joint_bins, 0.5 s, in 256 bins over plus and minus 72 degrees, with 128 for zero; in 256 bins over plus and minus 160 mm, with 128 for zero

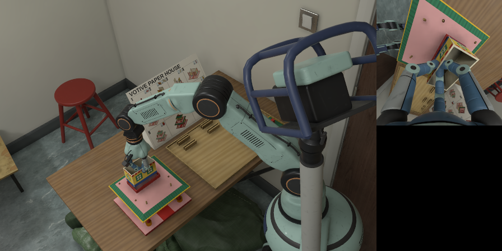R joints 2 36 81 5 59 27, 564 0 211, -3 7 -100, 85 -52 -6, 0, tips 0 -9 146, 5 4 146, -5 4 145. Torso joints 298. Base. Camera -25 842 1376, 29 -66 -69, -94 -32 -10

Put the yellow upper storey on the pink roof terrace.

129 130 127 130 129 126 60 128 128 128 128 128 128 128 128 128 128 128 128 128
